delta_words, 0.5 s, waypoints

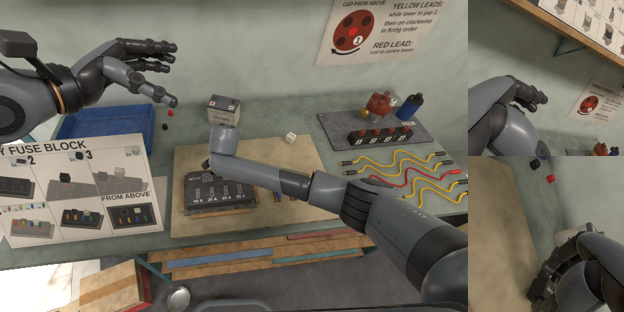R -21 623 511, 37 90 23, -53 0 85, 22, tips 17 28 123, 25 67 124, 6 67 124, -13 40 65. L -108 221 334, 90 40 19, 16 9 -98, 96, tips 17 13 122, 29 -106 123, 6 -107 125, -18 -107 121. Base. Head -2 53. Camera 673, 0 80 60, 100 0 0

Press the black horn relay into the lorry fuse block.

R right 1 up 38 tipnear 3 ccw 21 tipleft 2 close 16t504534486i498482494m500483493r500500495 L right 0 B500500500
